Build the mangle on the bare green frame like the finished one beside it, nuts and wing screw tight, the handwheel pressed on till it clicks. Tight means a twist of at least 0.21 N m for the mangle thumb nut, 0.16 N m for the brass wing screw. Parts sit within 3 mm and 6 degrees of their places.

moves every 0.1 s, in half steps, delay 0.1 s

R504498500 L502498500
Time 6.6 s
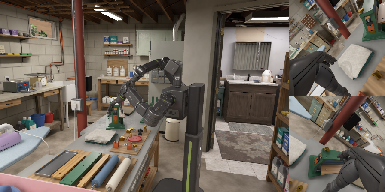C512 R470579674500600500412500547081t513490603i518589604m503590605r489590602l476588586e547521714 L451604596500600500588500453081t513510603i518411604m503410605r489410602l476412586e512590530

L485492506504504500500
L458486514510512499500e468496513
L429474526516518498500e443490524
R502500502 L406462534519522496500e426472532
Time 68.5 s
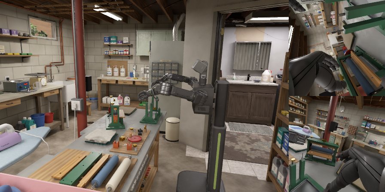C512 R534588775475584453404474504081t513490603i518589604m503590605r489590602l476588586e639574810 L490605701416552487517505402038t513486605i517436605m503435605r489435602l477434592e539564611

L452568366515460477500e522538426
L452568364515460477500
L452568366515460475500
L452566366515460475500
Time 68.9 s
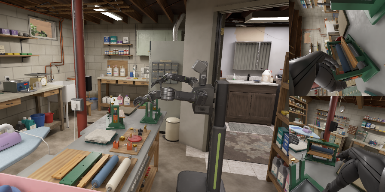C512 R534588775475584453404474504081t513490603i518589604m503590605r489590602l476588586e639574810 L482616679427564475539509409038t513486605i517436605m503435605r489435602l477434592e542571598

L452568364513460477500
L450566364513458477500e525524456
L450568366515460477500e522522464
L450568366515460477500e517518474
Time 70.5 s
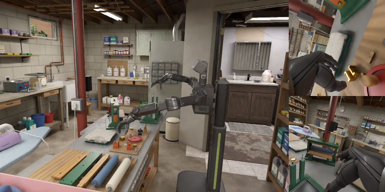C512 R534588775475584453404474504081t513490603i518589604m503590605r489590602l476588586e639574810 L459650615481591462589500455038t513486605i517436605m503435605r489435602l477434592e549585585

hold
hold
L502498502
hold
hold
L502500500
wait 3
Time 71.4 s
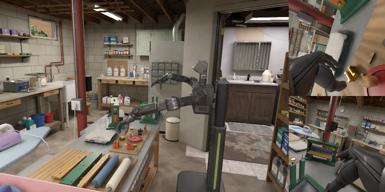C512 R534588775475584453404474504081t513490603i518589604m503590605r489590602l476588586e639574810 L459650616481591462589500455038t513486605i517436605m503435605r489435602l477434592e549585585

L502518502
L500536502500502500500e491512513
L500552502e486518519
L500556502
L502550500
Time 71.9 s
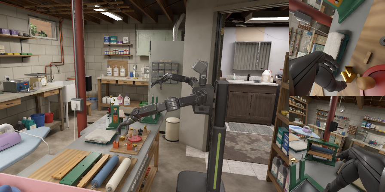C512 R534588775475584453404474504081t513490603i518589604m503590605r489590602l476588586e639574810 L459655616481591462589500454038t513486605i517436605m503435605r489435602l477434592e548586586

L502538500
L502524500
hold
hold
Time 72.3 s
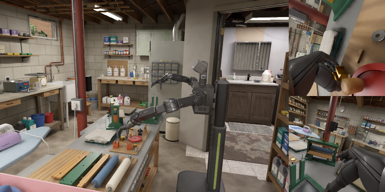C512 R534588775475584453404474504081t513490603i518589604m503590605r489590602l476588586e639574810 L459662616481591462589500454038t513486605i517436605m503435605r489435602l477434592e547589588

hold
hold
Lt500497500i500503500m500503500r500502501l500503500
Lt500495500i500505500m500505500r500504501l500506500
Lt500495500i500505500r500505500
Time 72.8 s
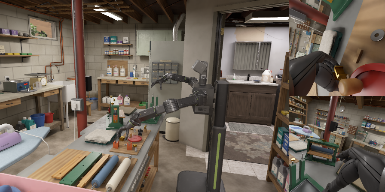C512 R534588775475584453404474504081t513490603i518589604m503590605r489590602l476588586e639574810 L459663616481591462589500454035t513484605i517437605m503437605r489436602l477435592e547590588

Lt500495500i500505500m500505500r500505500l500505500
Lt500495500i500505500m500505500r500506500l500505500
Lt499500500i500501500m500505500r500505500l500505500
Lt500494498i500502499m500500499r500505500
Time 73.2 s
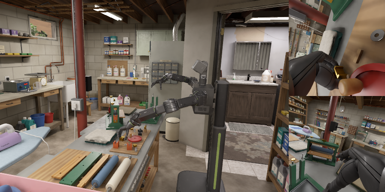C512 R534588775475584453404474504081t513490603i518589604m503590605r489590602l476588586e639574810 L459663616481591462589500454027t513481605i517442606m503442605r489442603l477442592e547590588

Lt501484496i500506498m500501499r500502499
Lt502476492i500510497m500503498r501503499
Lt501477493i500512497m500505499r501504499
L502496498r501504499l500501500
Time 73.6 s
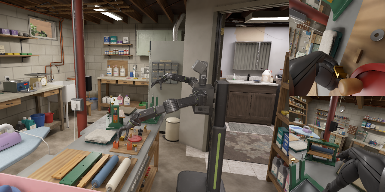C512 R534588774475584453404474504081t513490603i518589604m503590605r489590602l476588586e639574810 L459663616481591462589500454024t514478604i518441605m503442605r489443602l477444592e547590588

L502490498m501506498
L502478498i499513497
L502462500
L502448500
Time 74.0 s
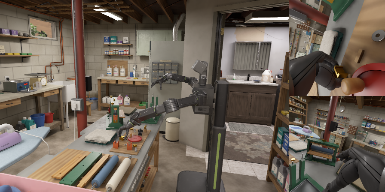C512 R534588774475584453404474504081t513490603i518589604m503590605r489590602l476588586e639574810 L459661616481591463589500454024t514479604i518442605m504442605r490443603l477445592e547589588

L502438500
L504440500
L502454500
hold
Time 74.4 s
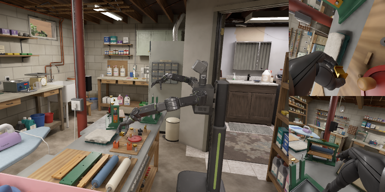C512 R534588774475584453404474504081t513490603i518589604m503590605r489590602l476588586e639574810 L459652616481591463589500454024t514479604i517442605m504442605r490443602l477445592e548586586

hold
hold
hold
L516480522500508502500
L529462545502516502500e507480491
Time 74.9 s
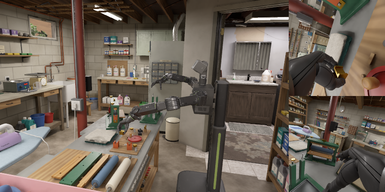C512 R534588774475584453404474504081t513490603i518589604m503590605r489590602l476588586e639574810 L459650616481591462589500454024t514479604i517442605m504442605r490443602l477445592e549584585

L546442573502526502500e511468487
L557428591502532502500
L563422603502536500500
L567418610502538500500
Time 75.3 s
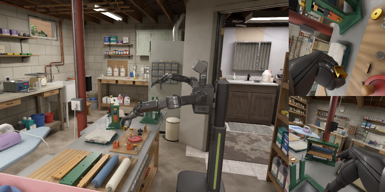C512 R534588774475584453404474504081t513490603i518589604m503590605r489590602l476588586e639574810 L464643626475591466583501444024t514479604i517442605m504442605r490443602l477445592e551581583

L568416612502540500500
L570416614502540500500t499479493m500505499
L572418614502542500500e494462515
L572418616502542500500e489460523
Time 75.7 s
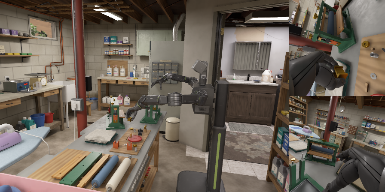C512 R534588775475584453404474504081t513490603i518589604m503590605r489590602l476588586e639574810 L475630644468591472569502428024t514479604i517442605m504442605r490443602l477445592e552576583

L572420616502542500500e484458533
L572422616502542498500e482460536
L572426618500544498500e479460544
L571428620500546498500e476462550
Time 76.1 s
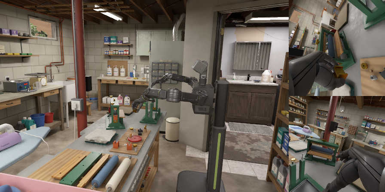C512 R534588775475584453404474504081t513490603i518589604m503590605r489590602l476588586e639574810 L486617663463591481551503414024t513479604i517442605m504442605r490443603l477445592e550569586

L571432622500546498500e473464559
L571434624500548498500e473464565
L571440626500548498500e472468573
L569448628500550498500e469476583
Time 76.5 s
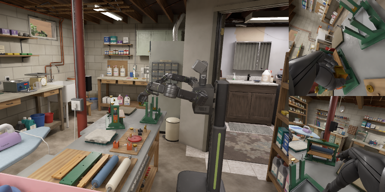C512 R534588775475584453404474504081t513490603i518589604m503590605r489590602l476588586e639574810 L496606683460591490527502404024t513479604i517442605m504442605r490443603l477445592e546563595

L568460632498554498500e468482593
L564472634498556496500e467492601
L558490631496556496500
L549504622496552496500
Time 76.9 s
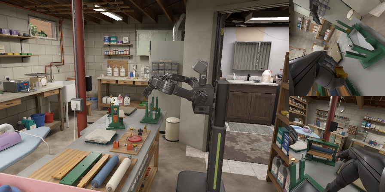C512 R534588775475584453404474504081t513490603i518589604m503590605r489590602l476588586e639574810 L507599705460592501499500400024t513479604i517442605m504442605r490443603l477445592e541559609

L537516601496546496500
L526522577498536496500
L515518546500524498500
hold
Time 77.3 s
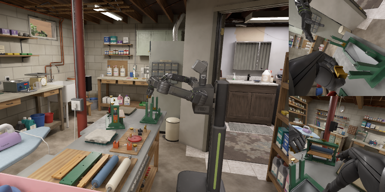C512 R534588775475584453404474504081t513490603i518589604m503590605r489590602l476588586e639574810 L513601721463593508474498403024t513479604i517442605m504442605r490443603l477445592e537563625

hold
L504500500
hold
hold
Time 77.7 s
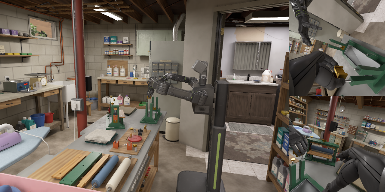C512 R534588775475584453404474504081t513490603i518589604m503590605r489590602l476588586e639574810 L514603726464593511467498406024t513479604i517442605m504442605r490443603l477445592e536565627

hold
Le494526503
Le490546503
L500498496e487562505
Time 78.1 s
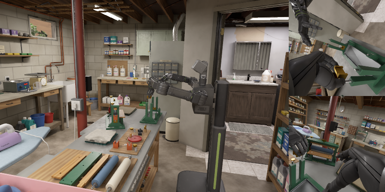C512 R534588775475584453404474504081t513490603i518589604m503590605r489590602l476588586e639574810 L514603726464593511467498406024t513479604i517442605m504442605r490443603l477445592e536565628

Le489556509
hold
hold
L502498496
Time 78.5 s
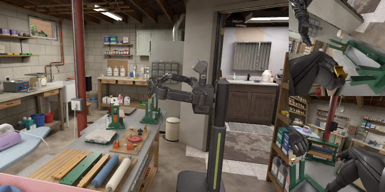C512 R534588775475584453404474504081t513490603i518589604m503590605r489590602l476588586e639574810 L514603726465593511467498406024t513479604i517442605m504442605r490443603l477445592e534574628

hold
hold
L503510494498500500500
L503524492
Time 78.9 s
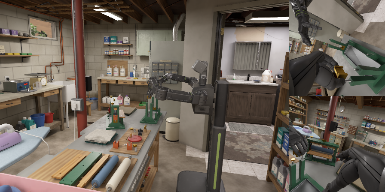C512 R534588775475584453404474504081t513490603i518589604m503590605r489590602l476588586e639574810 L514603726464593511467498406024t513479604i517442605m504442605r490443603l477445592e534575628

L503536492496500498500
L503544494
L502546496
L502544498500500500500
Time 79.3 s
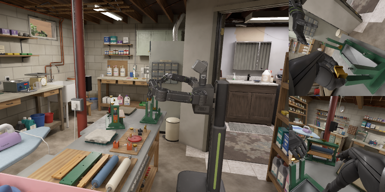C512 R534588775475584453404474504081t513490603i518589604m503590605r489590602l476588586e639574810 L514609725465593509467497406024t513479604i517442605m504442605r490443603l477445592e534577628

L502538498
L502532498t498479493i501513496r500505498
L502528496
L502526496
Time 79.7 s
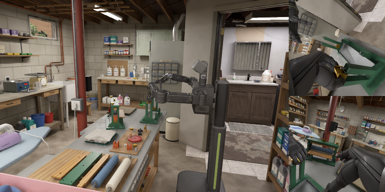C512 R534588775475584453404474504081t513490603i518589604m503590605r489590602l476588586e639574810 L515615725465593509467497406024t513479604i518442605m504442605r489443602l477445592e533581628

Li499511497r500504499
hold
hold
hold
